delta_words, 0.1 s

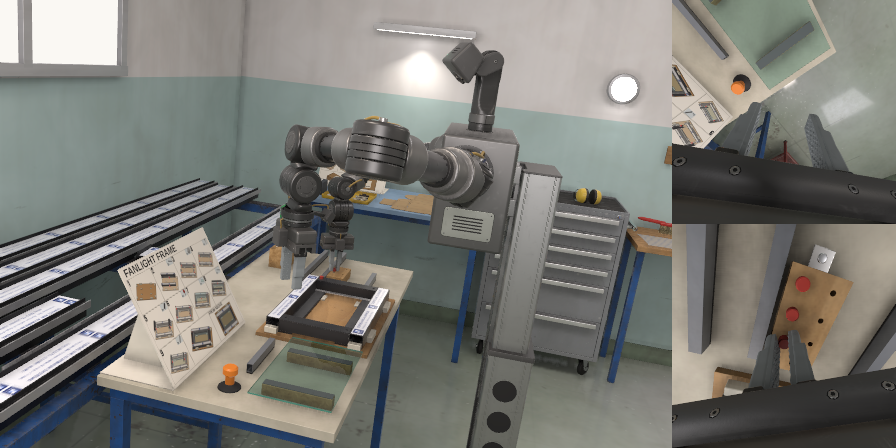R 70 721 2164, 0 100 0, 97 0 26, 12. L -47 467 1296, -1 100 0, 46 0 -89, 50. Base. Camera 1593, 3 25 97, 99 -11 0

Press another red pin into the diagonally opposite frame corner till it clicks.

R up 32 near 10 ccw 2 close 12 L right 0 B500500500
